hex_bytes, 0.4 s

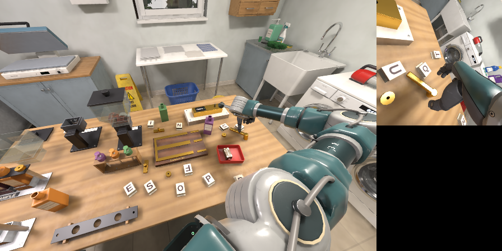R 320 544 500, 19 97 -16, 65 0 76, 71, tips 15 4 124, 24 90 125, 7 90 126, -10 40 66, -22 39 60. Base. Head -41 47. Camera 635, 0 73 68, 100 0 0

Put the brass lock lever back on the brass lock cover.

6AB7F98978477C793543E800800800800800800800800800800800800800800800800800800800800
